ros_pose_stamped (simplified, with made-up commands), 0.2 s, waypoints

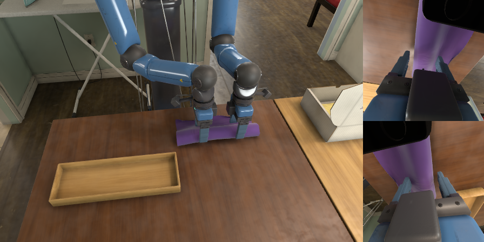R 421 52 39, 6 0 -100, 100 -6 6, 70. L 429 182 38, 6 -1 -100, -100 6 -6, 70. Base. Camera 976 -127 707, -67 13 -73, 19 98 0
right_pose: {position: {x: 0.4209, y: 0.0518, z: 0.0387}, orientation: {x: 0.728, y: 0.685, z: 0.022, w: 0.022}}
right_gripper: {position: 0.0704}
left_pose: {position: {x: 0.4294, y: 0.1819, z: 0.0381}, orientation: {x: -0.684, y: 0.729, z: -0.022, w: 0.019}}
left_gripper: {position: 0.0696}
base: {forward: 0.0000, left: 0.0000, turn_left: 0.000}

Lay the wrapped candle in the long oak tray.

right_pose: {position: {x: 0.4235, y: 0.0526, z: 0.0207}, orientation: {x: 0.725, y: 0.689, z: 0.011, w: 0.014}}
left_pose: {position: {x: 0.4310, y: 0.1817, z: 0.0202}, orientation: {x: -0.687, y: 0.726, z: -0.012, w: 0.011}}
base: {forward: 0.0001, left: 0.0000, turn_left: 0.000}
